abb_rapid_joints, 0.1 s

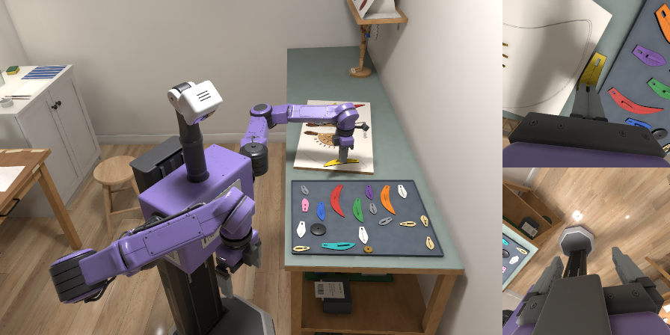R joints 152 51 65 111 -2 -126 100, 376 -196 1151, 0 0 -100, 0 -100 0, 94. L joints 89 127 97 108 53 118 -15, 227 630 937, 0 0 -100, 69 -73 0, 5. Torso joints 687. Base. Camera 791 -614 1893, -52 61 -59, 79 61 -6
T_ROB_R: MoveAbsJ [152.1,50.8,64.8,111.3,-2.5,-125.6,100.2], vmax, fine, tool0;
T_ROB_R: g_MoveTo 94.0;
T_ROB_L: MoveAbsJ [88.9,126.8,97.4,108.0,52.8,118.0,-15.0], vmax, fine, tool0;
T_ROB_L: g_MoveTo 4.6;
Set_torso [687.1];
Set_base [0.0,0.0,0.0];

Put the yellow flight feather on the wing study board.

T_ROB_L: MoveAbsJ [91.6,131.4,96.3,104.1,49.5,120.4,1.3], vmax, fine, tool0;
T_ROB_L: g_MoveTo 0.0;
Set_base [-0.1,0.0,0.0];
